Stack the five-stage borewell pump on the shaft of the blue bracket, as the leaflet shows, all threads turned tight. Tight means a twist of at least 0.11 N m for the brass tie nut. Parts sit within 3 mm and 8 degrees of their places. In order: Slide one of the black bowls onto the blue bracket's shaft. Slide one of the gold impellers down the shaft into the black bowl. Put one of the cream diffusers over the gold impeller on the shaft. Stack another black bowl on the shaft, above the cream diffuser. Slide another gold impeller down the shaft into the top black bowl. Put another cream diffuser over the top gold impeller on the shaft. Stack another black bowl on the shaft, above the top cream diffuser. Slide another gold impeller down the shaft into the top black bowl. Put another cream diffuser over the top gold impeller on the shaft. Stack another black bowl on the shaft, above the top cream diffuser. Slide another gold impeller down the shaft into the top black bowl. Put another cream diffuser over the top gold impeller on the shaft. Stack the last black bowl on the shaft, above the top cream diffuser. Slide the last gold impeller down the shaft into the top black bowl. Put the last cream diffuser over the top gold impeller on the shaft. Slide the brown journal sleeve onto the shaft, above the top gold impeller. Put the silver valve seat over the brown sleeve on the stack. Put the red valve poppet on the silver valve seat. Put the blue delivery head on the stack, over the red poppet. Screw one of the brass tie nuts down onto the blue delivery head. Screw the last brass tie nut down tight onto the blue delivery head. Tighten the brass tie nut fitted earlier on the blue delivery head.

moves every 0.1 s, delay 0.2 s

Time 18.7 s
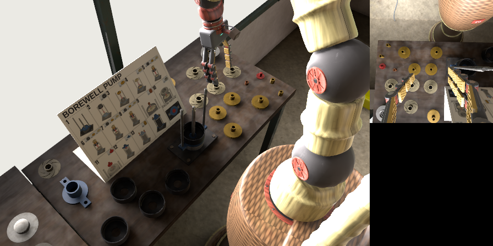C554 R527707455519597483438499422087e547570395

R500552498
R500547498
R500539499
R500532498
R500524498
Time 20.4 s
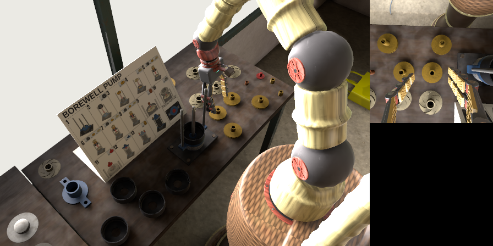C554 R527745456520597484439500421087e538591413

hold
R501504498500499500460
R502511497500499500460
R502517496500499500460
R501517498
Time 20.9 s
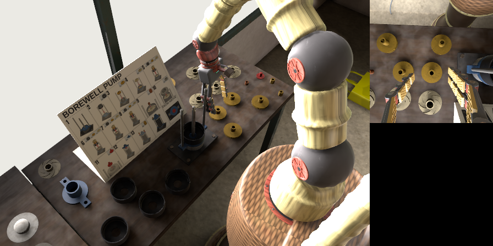C554 R527747455520597484439500420087e538591413

R501514498
R500509499501500500460
R500503499501500500460
R500500499501500500463
hold
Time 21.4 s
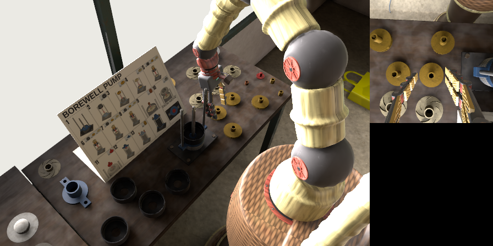C554 R528754455521597484440500420068e537597417

hold
hold
hold
hold
hold
hold
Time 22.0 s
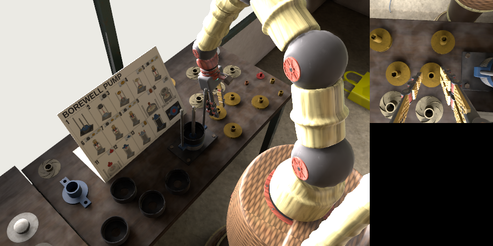C554 R528754455521597485440500420047e537597417

hold
R501498499500500500464
hold
hold
hold
